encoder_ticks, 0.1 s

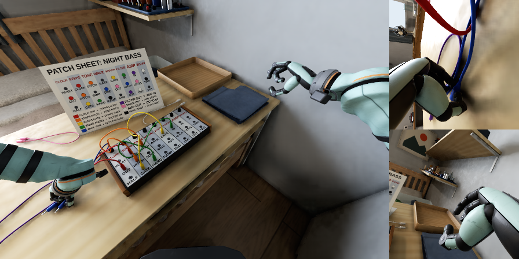R joints 35 70 -1 122 76 -54 62, 545 -239 1097, 44 52 -73, 83 6 55, 13, tips 14 22 91, 14 57 91, 5 37 62. L joints 103 73 -134 125 -146 103 -79, 326 413 801, -45 20 -87, -40 -91 0, 2, tips 15 -27 90, 15 -48 92, 6 -36 62. Torso joints 201. Base. Head -3 38. Camera 171 -5 1320, 67 -4 -74, -5 -100 1
2445,2844,2035,3436,2916,1432,2749,13,14,22,91,14,57,91,5,37,62,3220,2884,519,3471,384,3219,1155,2,15,-27,90,15,-48,92,6,-36,62,201,0,0,2048,2018,2475

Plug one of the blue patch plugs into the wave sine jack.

2446,2844,2035,3436,2917,1432,2749,13,14,22,90,14,57,91,5,37,62,3218,2883,520,3470,384,3217,1155,0,17,-45,80,19,-31,80,6,-36,59,201,0,0,2048,2019,2475
